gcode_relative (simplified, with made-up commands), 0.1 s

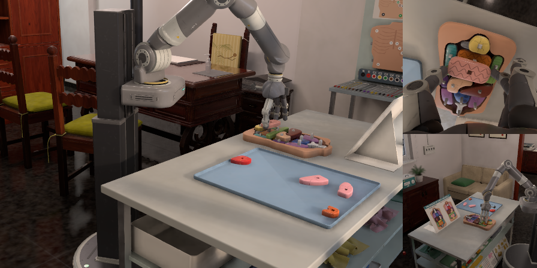R 545 143 907, 0 1 -100, 30 95 0, 96, tips 0 -61 176, 30 102 174, 0 58 178, -30 95 176. Base. Camera 596 -1759 1450, -17 93 -31, 98 19 4

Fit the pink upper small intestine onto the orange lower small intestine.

G91 G1 X0.4 Y1.9 Z0.1 A0.0 B-0.2 C0.6 S81.1
